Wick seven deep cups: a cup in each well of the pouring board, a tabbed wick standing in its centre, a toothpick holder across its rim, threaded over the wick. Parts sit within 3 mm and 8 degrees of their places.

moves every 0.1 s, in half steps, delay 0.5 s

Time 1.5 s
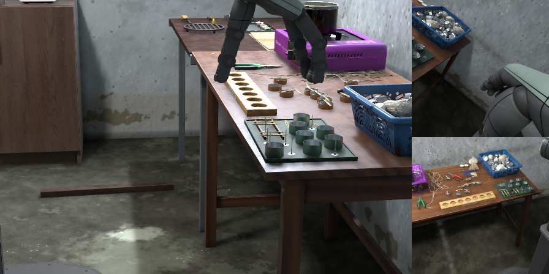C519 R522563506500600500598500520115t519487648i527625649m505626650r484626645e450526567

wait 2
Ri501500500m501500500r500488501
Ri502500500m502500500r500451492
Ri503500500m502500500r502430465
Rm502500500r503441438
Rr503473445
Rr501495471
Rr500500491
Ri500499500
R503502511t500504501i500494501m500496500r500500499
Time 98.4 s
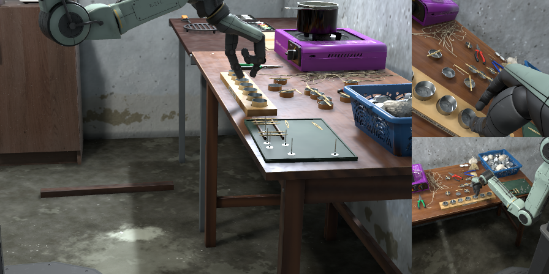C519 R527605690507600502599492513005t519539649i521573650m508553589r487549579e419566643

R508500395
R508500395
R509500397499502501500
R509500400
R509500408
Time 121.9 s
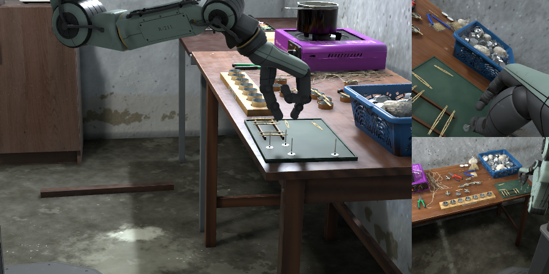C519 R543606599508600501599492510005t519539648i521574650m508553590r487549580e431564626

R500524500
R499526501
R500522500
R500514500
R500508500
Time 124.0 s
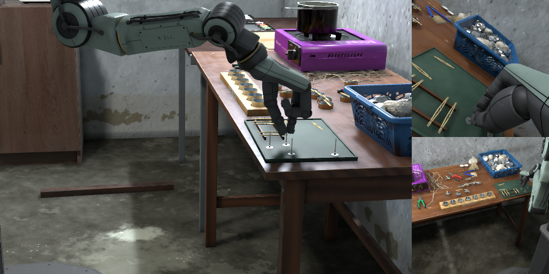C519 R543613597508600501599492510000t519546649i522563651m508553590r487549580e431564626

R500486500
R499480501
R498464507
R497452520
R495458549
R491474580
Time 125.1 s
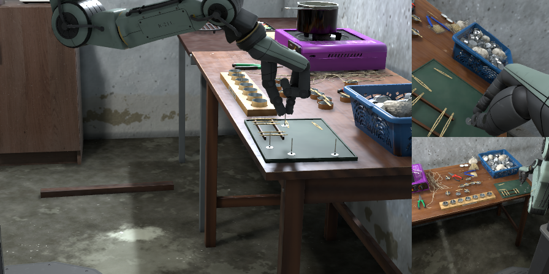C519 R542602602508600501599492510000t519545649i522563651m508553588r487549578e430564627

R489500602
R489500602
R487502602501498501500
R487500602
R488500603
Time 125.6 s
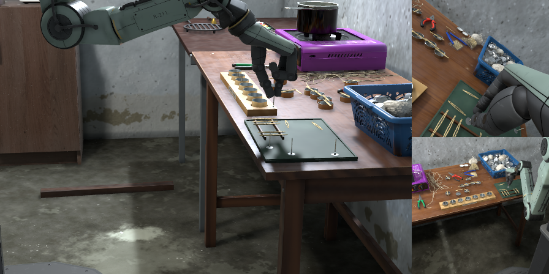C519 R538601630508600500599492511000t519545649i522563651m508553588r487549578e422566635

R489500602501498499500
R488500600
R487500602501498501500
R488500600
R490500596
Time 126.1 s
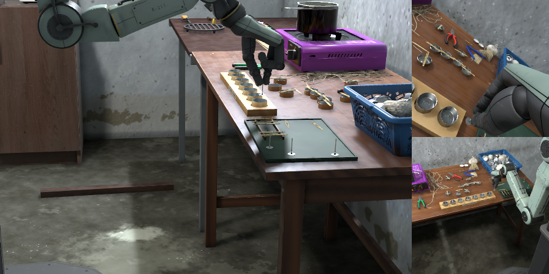C519 R534601658507600500599493512000t519545649i522563650m508553588r487549578e418567639

R490500590
R490504576
R493510559
R496516540
R498518521
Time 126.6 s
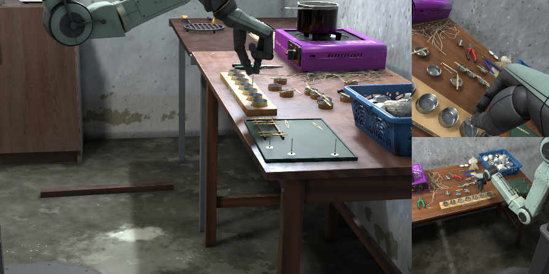C519 R531601687507600500599493512000t519545649i522563650m508553588r487549578e421566643

R498514507500498500500
hold
hold
hold
R500510500
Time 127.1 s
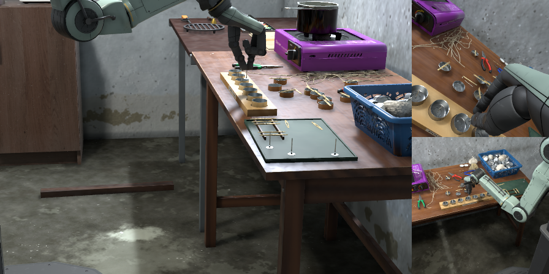C519 R528603706507600500599493513000t519545649i522563650m508553588r487549578e426565649

R500520500
R500524500
R500522500
R500518500
R500514500
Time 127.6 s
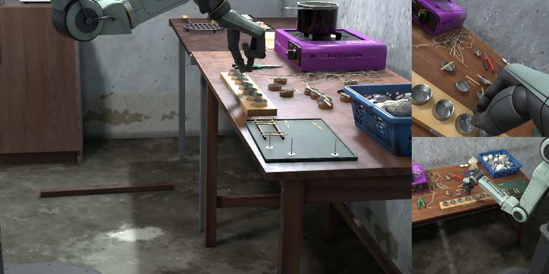C519 R528605707507600500599493513000t519545649i522563650m508553588r487549578e425565650

R500508500
R500504500t501502500
R500502500t500501500i499500500
Rt500499500i500501500
hold
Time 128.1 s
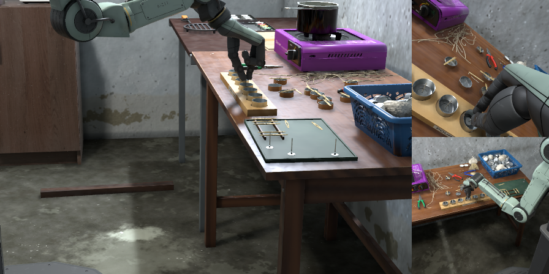C519 R528611707507600500599493513000t519545649i522563650m508553588r487549578e425565649

Ri500501500
Rt500500499i499504501
Rt500498499i499508501
Rt500495499i498515501m500500501r500500501
Ri499511500
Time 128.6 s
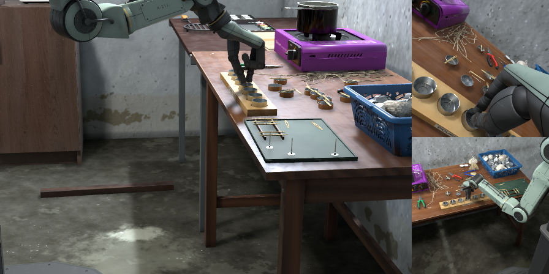C519 R528612707507600500599493513000t519545649i522563651m508553588r487549578e425565649

Rt501499501i500504499
Rt501502500i500499499m500500501r500500501
Rt501503500
Rt500503500i500499500
hold
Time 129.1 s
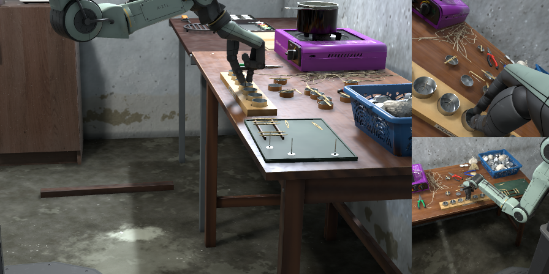C519 R528612707507600500599493513000t519541648i522567652m508553588r487549578e425565649

hold
R500496500
R500492500
R500484500
R500480497t500498500i500501500
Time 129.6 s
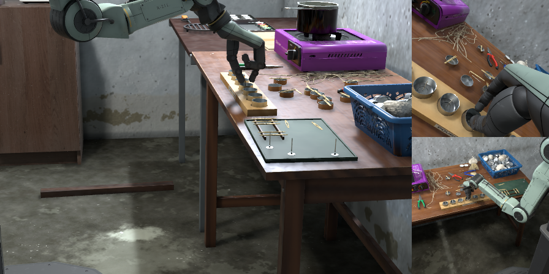C519 R528612707507600500599493513001t520542649i521571650m508553589r487548579e425565649

R502476479t500496500i499503500
R502476456
R501484429
R502494410i500501500
R503500402
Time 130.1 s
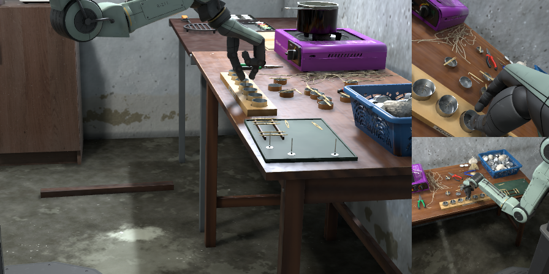C519 R528609707507600501599493513000t519543649i521571650m508553589r487548580e425565649

R503502400
R503500400500502500500
R503500400
R503502400
R505500398499502499500
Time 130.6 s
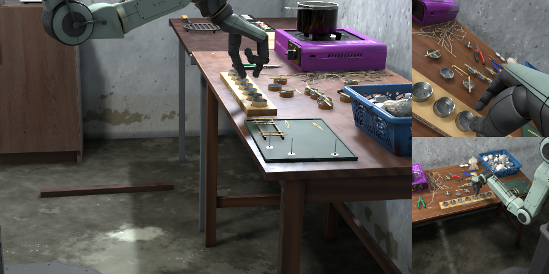C519 R529605689507600501599493514005t519539649i521573650m508553589r487548580e421566644

R505500398
R503500400
R503500400
R503500400499502499500
R503500400
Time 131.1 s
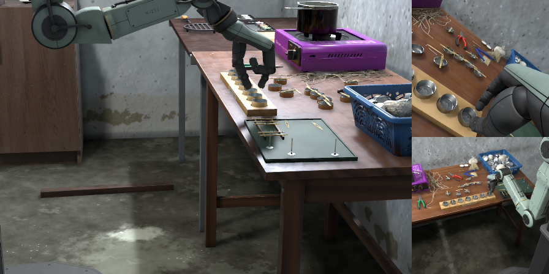C519 R530605661507600502599493513005t519539649i521573650m508553589r487548580e414567638

R503500400499502501500
R503500400499502501500
R505500401
R503500405
R503500411
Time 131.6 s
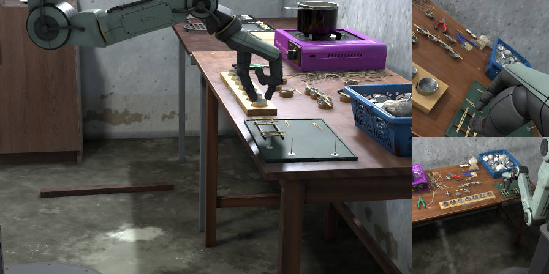C519 R532605633508600502599492512005t519539649i521573650m508553589r487548580e414567636

R503500425499502499500
R503502439
R502506456
R501508472
R500504486
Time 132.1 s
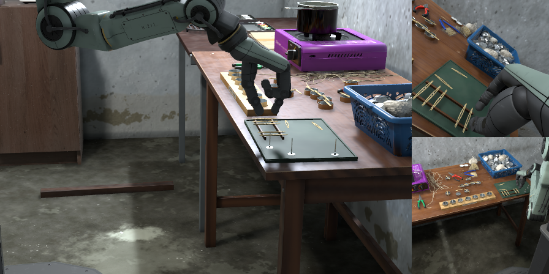C519 R533605606508600502599492511005t519539649i521573650m508553589r487548580e421566631

hold
hold
hold
hold
R500514500
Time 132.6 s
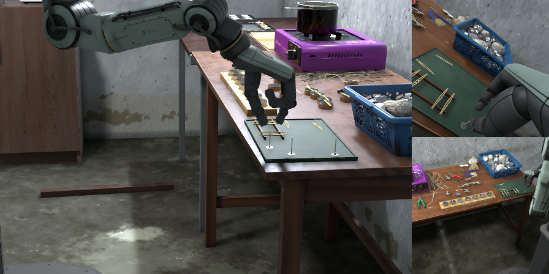C519 R534607592508600501599492510005t519539649i521573650m508553589r487548580e426565626

R500526500
R499526501
R499520501
R500514500
R500508500
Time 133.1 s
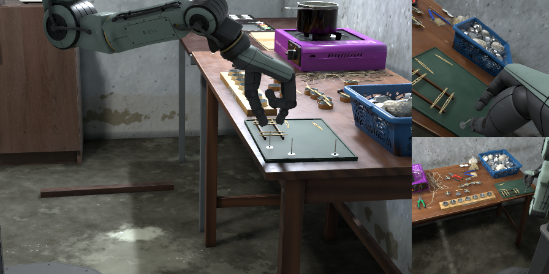C519 R534607592508600501599492510005t519539649i521573650m508553589r487548580e426565626

hold
hold
Rt500502500i500497500
Rt500505500i501494500
Rt500505500
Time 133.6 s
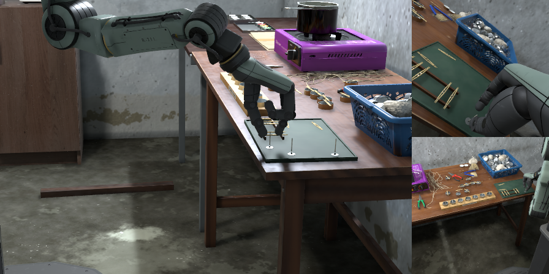C519 R534613592508600501599492510005t519539649i521573650m508553589r487548580e425565627

Rt500505500i501494500
Rt500505500i501494500
Rt500505500
Rt500505500i500496499
Rt500501499
Rm500500499r500500499
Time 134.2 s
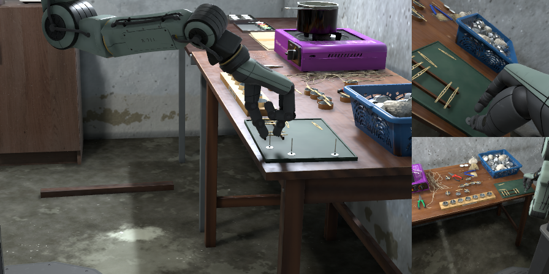C519 R534613592508600501599492510000t520543649i522569651m508553589r487548580e425565627

Rm500500498
Rr500500498
hold
R500496500
R500492500
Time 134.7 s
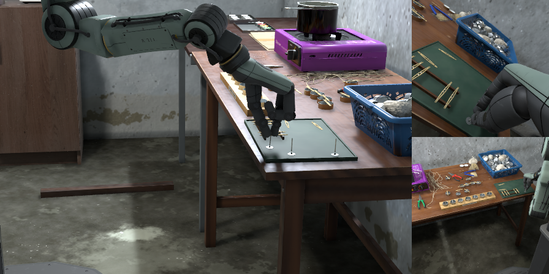C519 R534613592508600501599492510000t519547649i522564651m508553589r487548580e425565627

R500486500
R501478501
R501462507
R500452520
R499458551
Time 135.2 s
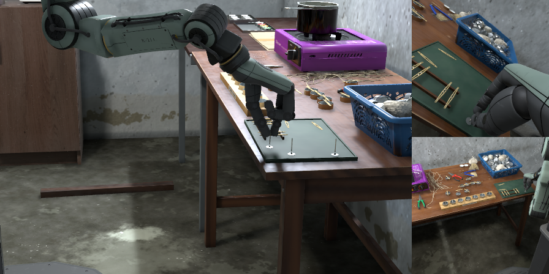C519 R534613592508600501599492510000t519546648i522563651m508553588r487549578e425565627

R497474581
R497488598
R496496603501498501500
R498500605
R499500603
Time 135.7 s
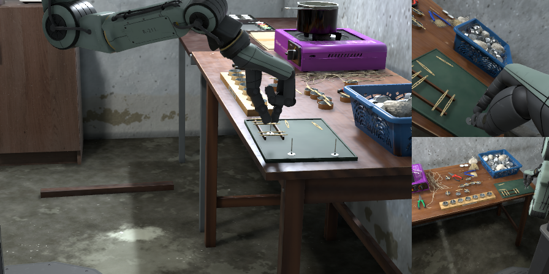C519 R534605595508600501599491510000t519546648i522563650m508553588r487548577e426565627

R496502603500498500500
R496500603
R496500603
R498500602501498501500
R498500605
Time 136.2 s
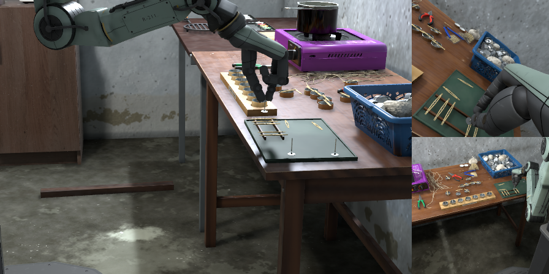C519 R533601621508600501599492511000t519546648i522563650m508553588r487548577e419566634

R498500605
R498500602501498499500
R498500602
R498500599
R497500592501498501500
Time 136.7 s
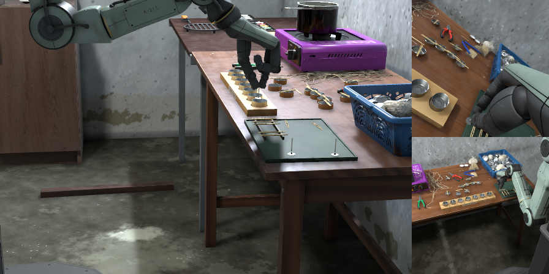C519 R532601649507600500599493512000t519546648i522563650m508553588r487548577e415567637

R498504579
R499510562
R499516540
R500520520
R498514507
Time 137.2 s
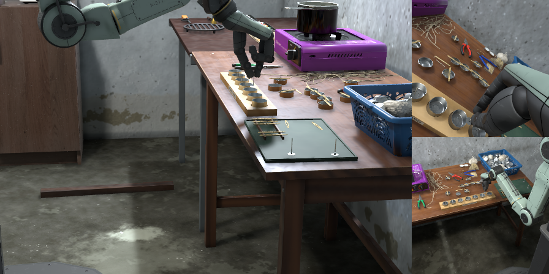C519 R531601678507600500599493513000t519546648i522563650m508553588r487548577e419566641

hold
hold
hold
R500510500
R503520500
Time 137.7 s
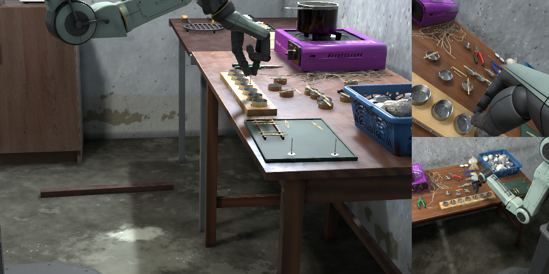C519 R530604693507600500599493513000t519546648i522563650m508553588r487548577e422566645

R501524499
R500522500
R499518501
R500514500
R500510500
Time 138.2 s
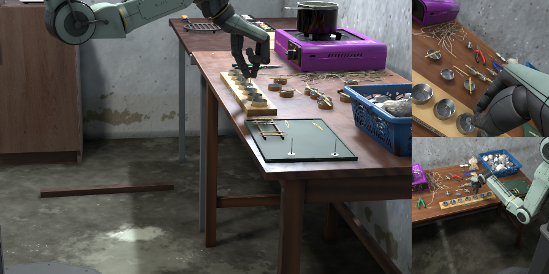C519 R530606693507600501599493514000t519546648i522563650m508553588r487548577e422566645

R500506500i500499500
Rt500501500
Rt500499500i500500499
Ri500501500
Rt500499500i500503500
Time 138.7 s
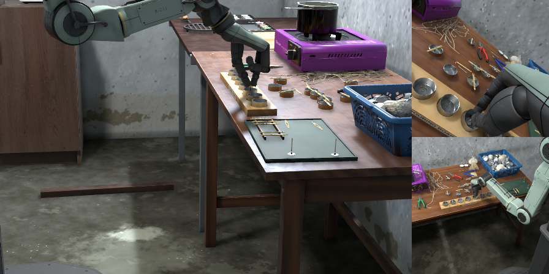C519 R530612693507600501599493514000t519546648i522563650m508553588r487548577e421566644

Rt500499500
Rt500497500i499507500
Ri498510500
hold
Rt501500500i500504500m500500501r500500501
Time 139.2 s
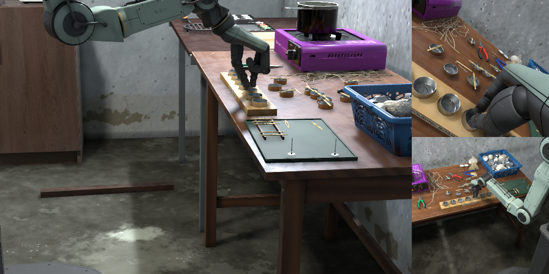C519 R530612693507600501599493514000t519544649i523561650m508553588r487548577e421566644

Rt501502500r500500502
Rm500500502
Rt500501500
hold
hold
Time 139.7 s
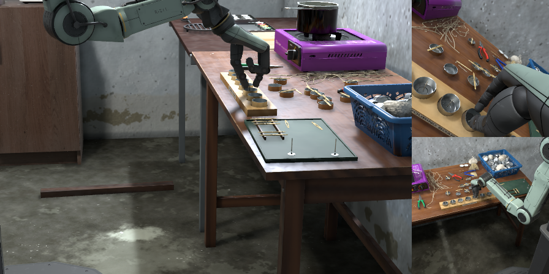C519 R530612693507600501599493514002t519541649i521571650m508553588r487548577e421566644

R500496500
R500490500
R500484500
R500480497t500498500i499501500
R502478479t500496500i499503500
R504476458
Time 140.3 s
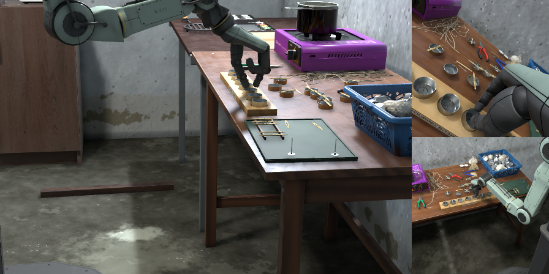C519 R530612693507600501599493514000t520543649i522571650m508553590r487548579e421566644

R508484434
R512494414
R510500404
R511500401500502500500
R512498403
